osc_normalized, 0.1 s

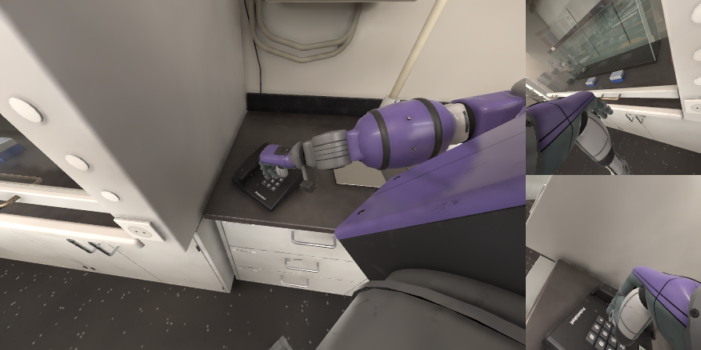R 403 -292 97, 30 -6 -95, 89 38 26, 0, tips 21 44 81, 17 48 125, 6 44 75, -10 40 66. L 391 283 313, 0 0 -100, -100 0 0, 96, tips 15 12 123, 21 -106 124, 4 -106 125, -13 -107 122. Camera 115 -50 470, 56 -43 -70, -61 -79 0

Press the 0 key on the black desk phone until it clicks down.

[0.000, -0.005, -0.029, -0.004, -0.007, 0.009, 1.00, 0.000, 0.000, 0.000, 0.000, 0.000, 0.000, 0.000, 0.000, 0.000, 0.000, 0.000, 0.000, 0.000, 0.000, 0.000, 0.000, 0.000, 0.000, -1.00, 0.000, 0.000, 0.000, 0.000, 0.000, 0.000, 0.000, 0.000, 0.000, 0.000, 0.000, 0.000]
